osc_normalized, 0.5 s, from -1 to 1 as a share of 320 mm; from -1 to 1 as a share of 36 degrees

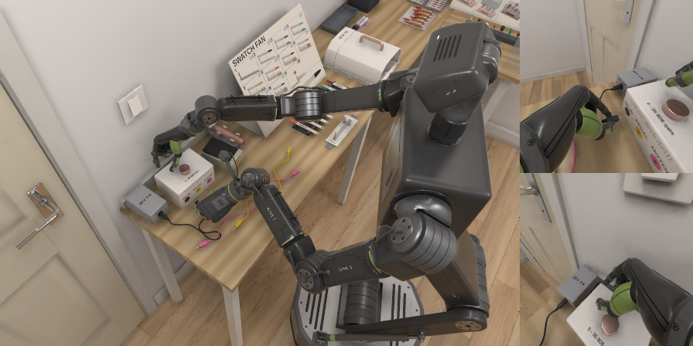R 708 -28 123, 5 52 -85, 100 -10 0, 17, tips 15 24 124, 15 69 126, 6 43 74, -10 40 66, -22 39 60. L 587 34 43, 53 -29 -80, -48 -88 0, 2, tips 15 -33 124, 16 -55 126, 6 -45 63, -10 -43 56, -22 -42 51. Base. Camera 261 661 1119, 13 -59 -80, -97 -23 1

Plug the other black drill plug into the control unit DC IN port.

[0.001, -0.001, -0.001, 0.000, 0.000, 0.000, 0.64, 0.000, 0.000, 0.000, 0.000, 0.000, 0.000, 0.000, 0.000, 0.000, 0.000, 0.000, 0.000, 0.000, 0.000, 0.000, 0.028, -0.005, -0.009, 0.000, -0.008, 0.061, 1.00, 0.000, 0.000, 0.000, 0.000, 0.000, 0.000, 0.000, 0.000, 0.000, 0.000, 0.000, 0.000, 0.000, 0.000, 0.000, 0.000, 0.000, 0.000]
